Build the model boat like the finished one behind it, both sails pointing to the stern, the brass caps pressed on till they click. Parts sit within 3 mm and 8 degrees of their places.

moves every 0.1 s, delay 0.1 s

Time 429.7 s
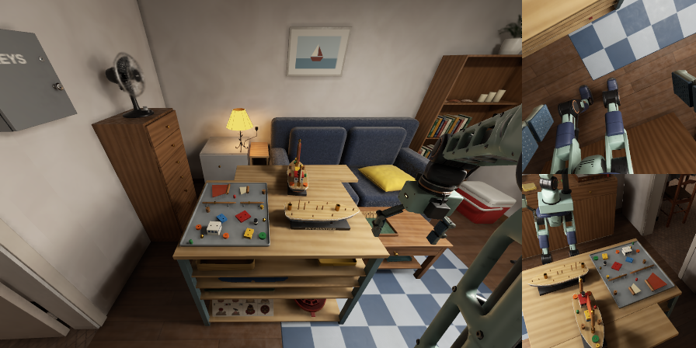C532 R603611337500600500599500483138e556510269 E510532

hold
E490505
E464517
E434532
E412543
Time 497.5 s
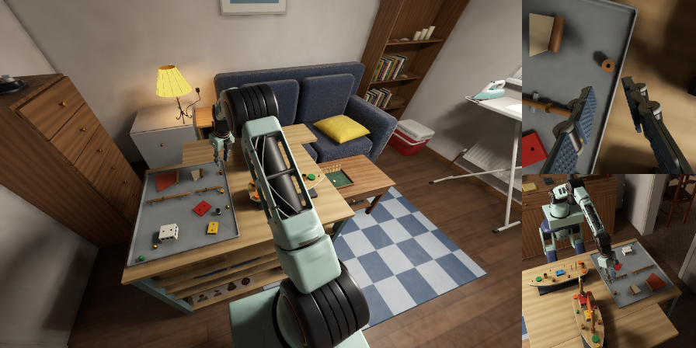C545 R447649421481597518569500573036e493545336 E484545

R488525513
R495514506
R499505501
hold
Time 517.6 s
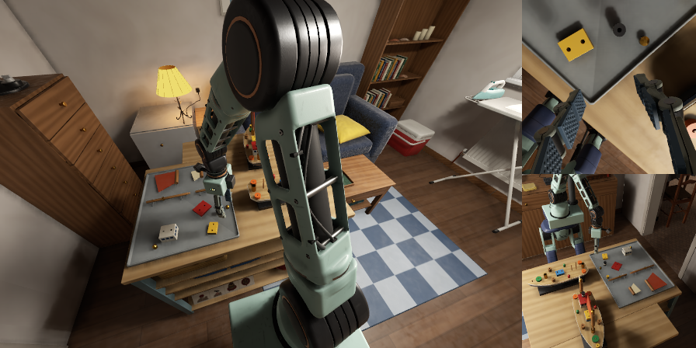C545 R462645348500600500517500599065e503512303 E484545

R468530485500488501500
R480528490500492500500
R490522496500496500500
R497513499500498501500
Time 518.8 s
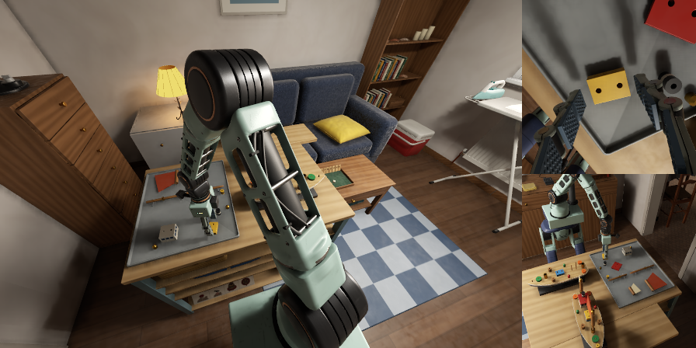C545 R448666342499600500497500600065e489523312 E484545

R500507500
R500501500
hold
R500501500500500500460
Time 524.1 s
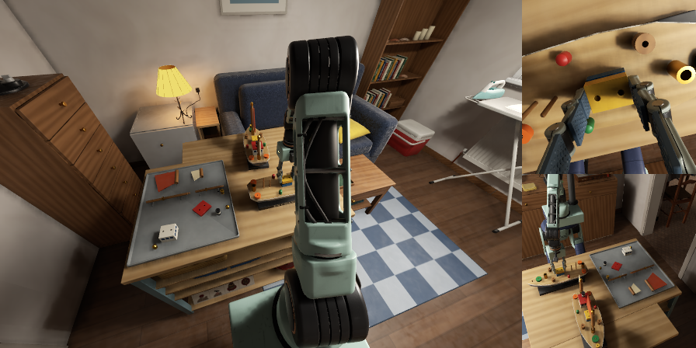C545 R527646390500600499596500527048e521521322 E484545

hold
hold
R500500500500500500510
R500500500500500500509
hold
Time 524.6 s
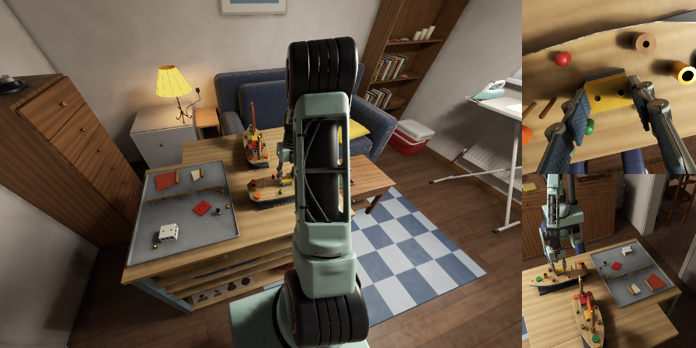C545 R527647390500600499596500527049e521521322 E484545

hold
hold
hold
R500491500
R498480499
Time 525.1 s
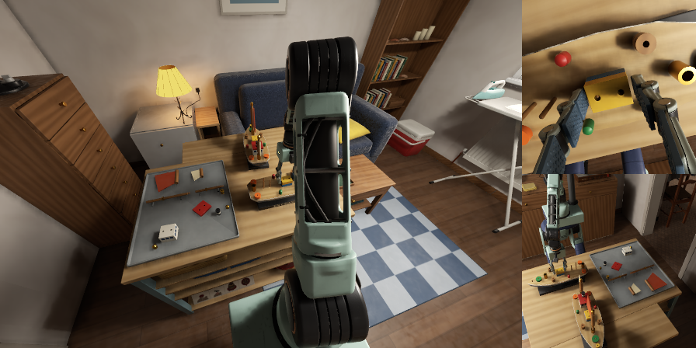C545 R527647390500600499596500527058e521521322 E484545

R489469495
R479466491500501500500
R466470485
R457479481500500500504
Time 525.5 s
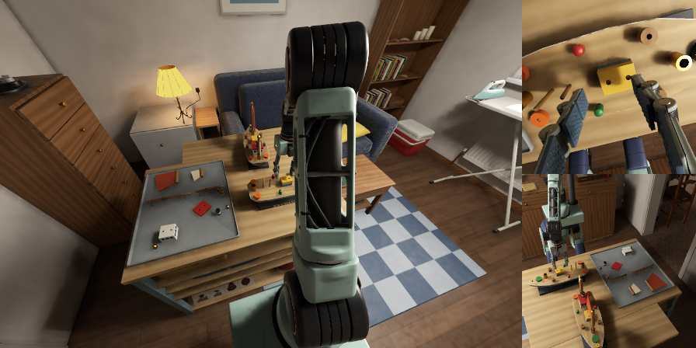C545 R521633387500600500597500526058e518514312 E484545

R452487478500500500500
R450492478499501500505
R450497478
R451500478
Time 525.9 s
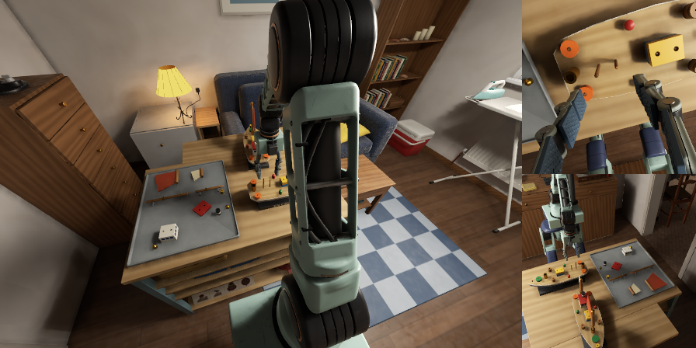C545 R503628379500600500597500526064e513511306 E484545

R450502478500500501500
R450504478500501501503
R450505478
R450507478
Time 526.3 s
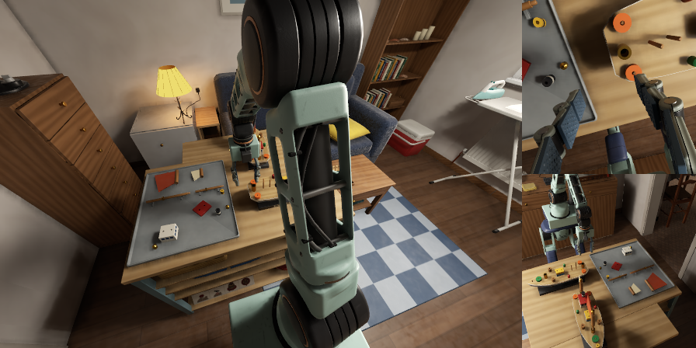C545 R482629369500600500597500525067e507510301 E484545

R450508478
R450509478500501500504
R451510478
R451510479
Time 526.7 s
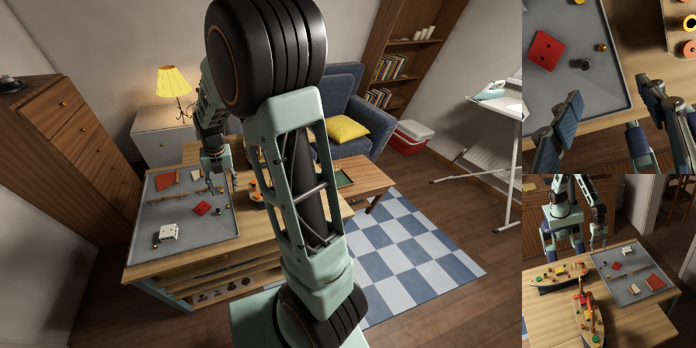C545 R460632359501600500597499524071e499511299 E484545

R451512479500500501500
R451513479
R452514478
R453515479500501501500
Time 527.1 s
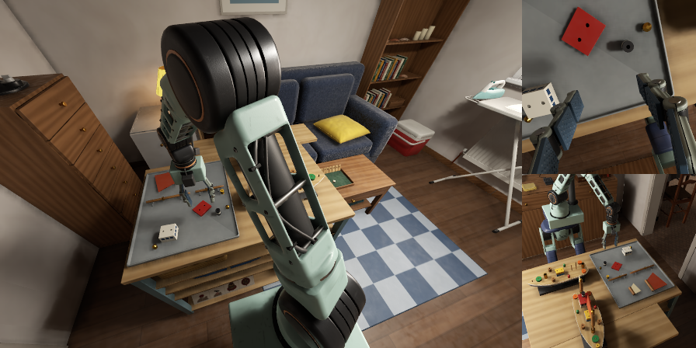C545 R439637350501600500597499523071e489516299 E484545

R454517479
R453519479
R455521480
R460522482
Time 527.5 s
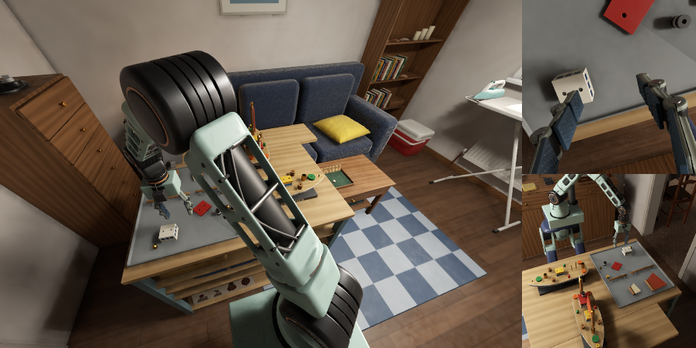C545 R416646339501600499597500522071e473525299 E484545

R471523487
R484521493
R494512498
hold
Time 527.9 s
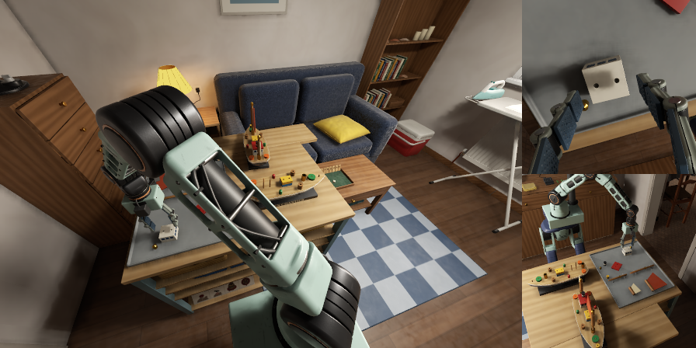C545 R406654335501600499597499522071e466531299 E484545

R500500500
hold
R500501500
R500506500
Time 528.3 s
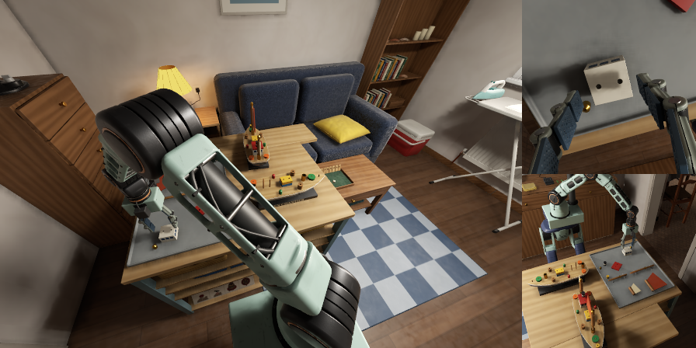C545 R406655334500600500597500522071e466532299 E484545

R500513500501501500500
R500518500
R500521500
R501522500
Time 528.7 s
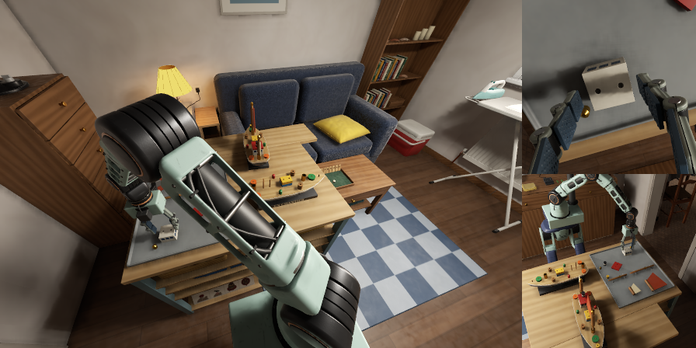C545 R406661334500600500598500521071e463535300 E484545

R500521500
R500513500
R500506500
hold
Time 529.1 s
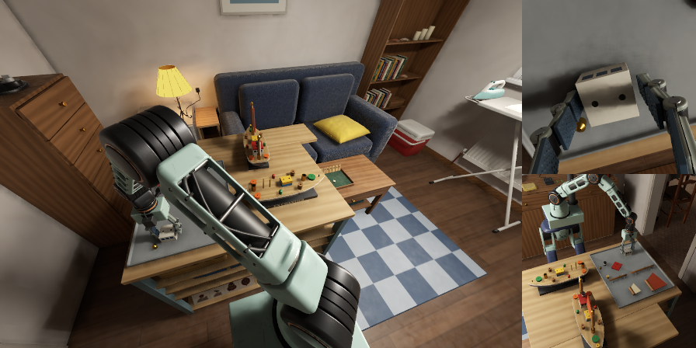C545 R406669334500600500598500521071e461538301 E484545

hold
hold
R500500500500500500460
R500500500500500500460
R500500500500500500460
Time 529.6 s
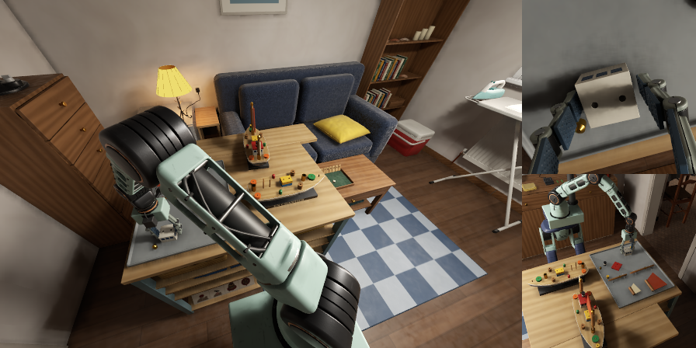C545 R406669334500600500598500521067e461538302 E484545

R500500500500500500460
R500500500500500500490
R500500500500500500490
R500500500500500500490
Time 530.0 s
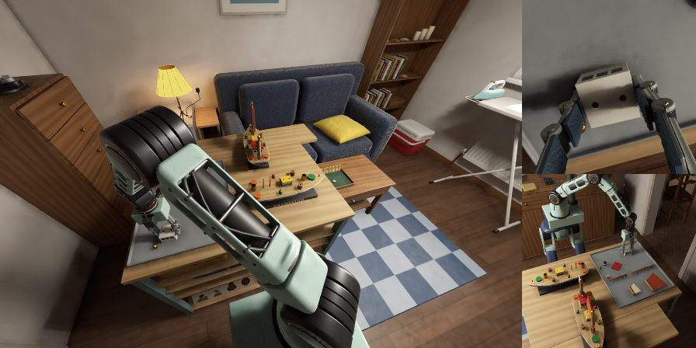C545 R406669334500600500598500521055e461538302 E484545

hold
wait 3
R500490501
R502479502
R511468505
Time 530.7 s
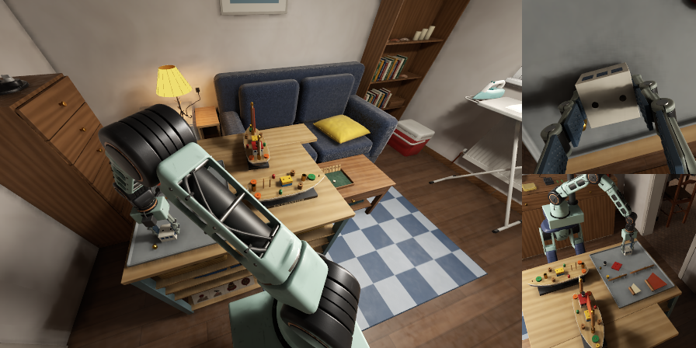C545 R406664335500600501598500522055e463536301 E484545

R522463510
R532462515499499500500
R539466519
R543471521
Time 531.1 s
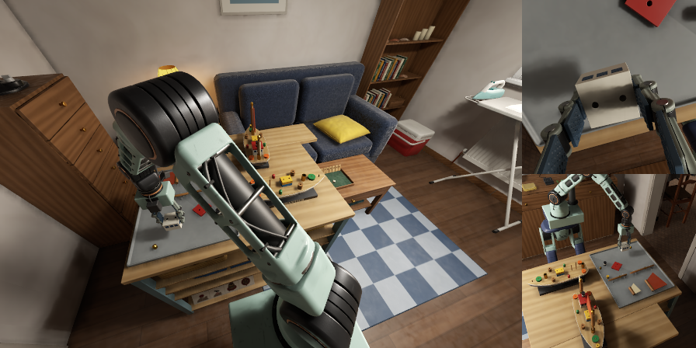C545 R419649341499600500597501523055e475524300 E484545

R544474521500499499500
R546476522
R547479522
R547481523
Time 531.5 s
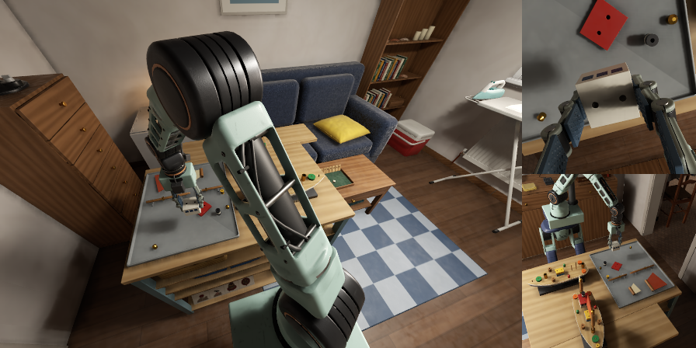C545 R436640349499600500597501523055e486518300 E484545

R547481523500499499500
R547483523
R548485523
R548486524500499499500
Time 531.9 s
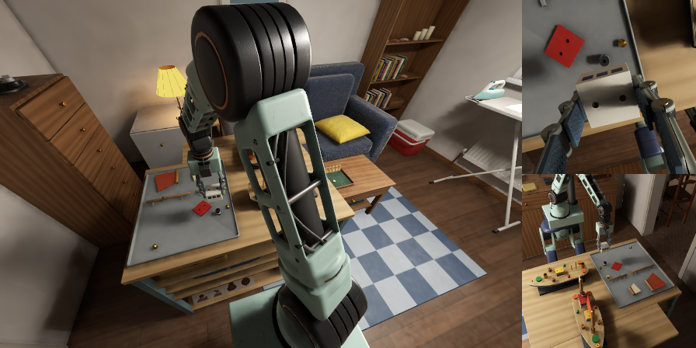C545 R458631361499600500597501524055e500511300 E484545

R550487524
R549489523
R549490524
R550492524500499500500
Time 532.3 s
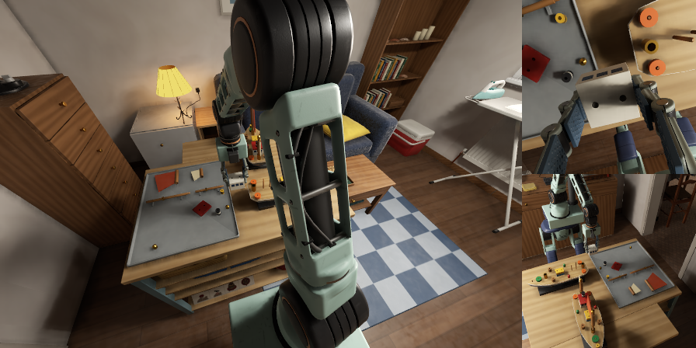C545 R477627370500600500597500525055e506510301 E484545

R549494524
R548500524
R545506521500500499500
R532514515
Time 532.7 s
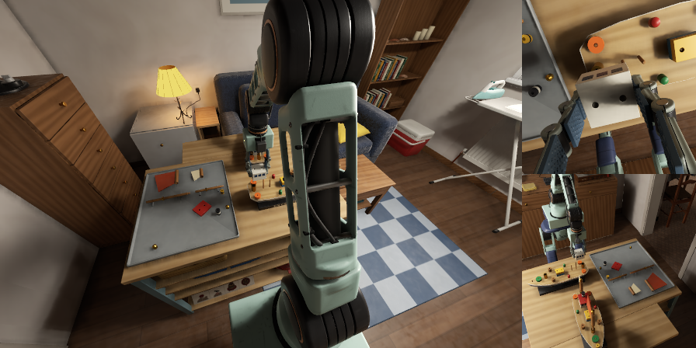C545 R501626381499600499596501526055e514512307 E484545

R517517508
R506512503
R501504501
hold
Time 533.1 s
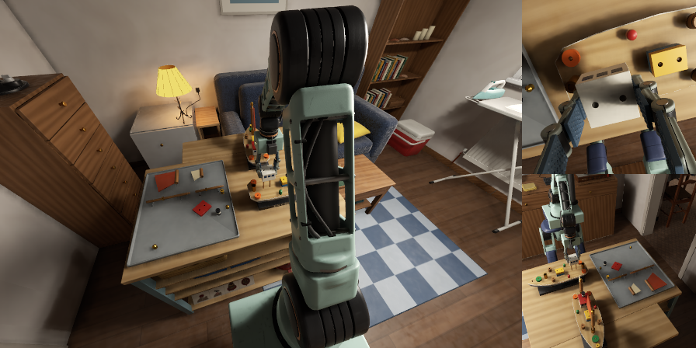C545 R505631384500600500596500526055e514513310 E484545

R499500500
hold
R500503500
R500505500501500500500
R500506500
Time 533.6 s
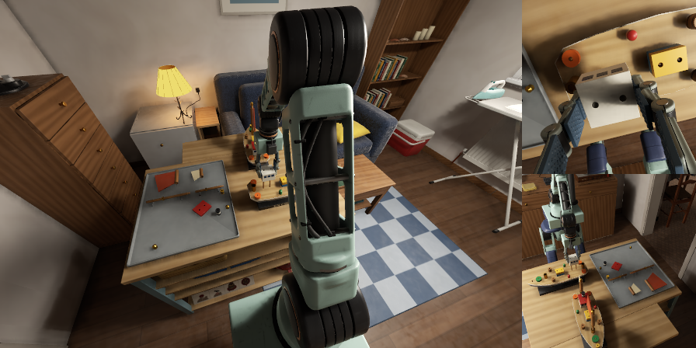C545 R505631384500600500596500526055e514513310 E484545

R499505500
R499506500
R500508500
R500511500
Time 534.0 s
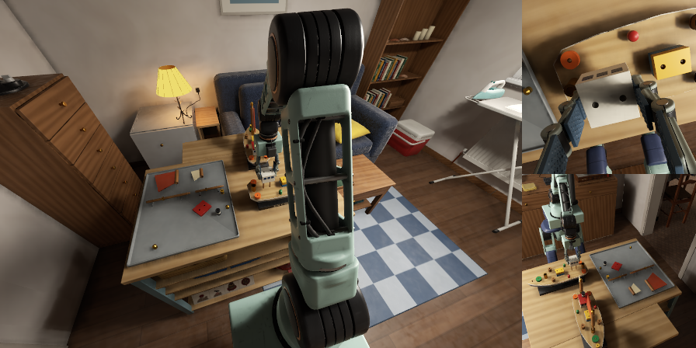C545 R505634384500600501596500526055e514514312 E484545

R500514500
R500519500
R500523500e494508511
R500521500
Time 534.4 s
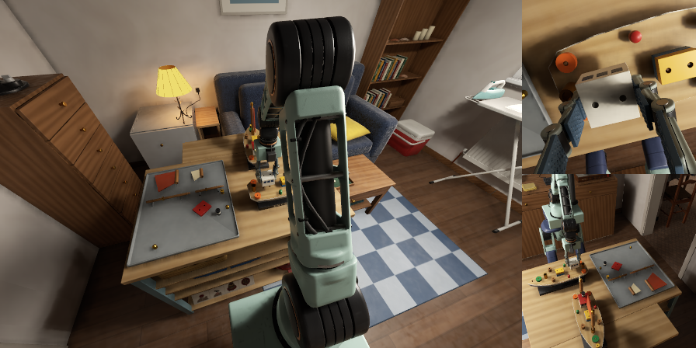C545 R505640384500600501596500526055e513516314 E484545

R500516500
R500510500
R500507500
R500504500
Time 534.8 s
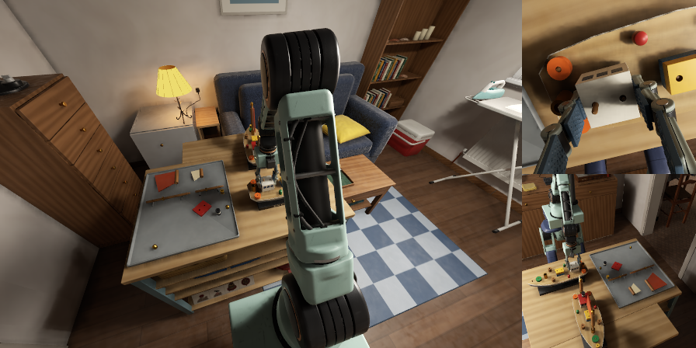C545 R505648384500600501596500526055e512519318 E484545

R500503500
hold
hold
hold
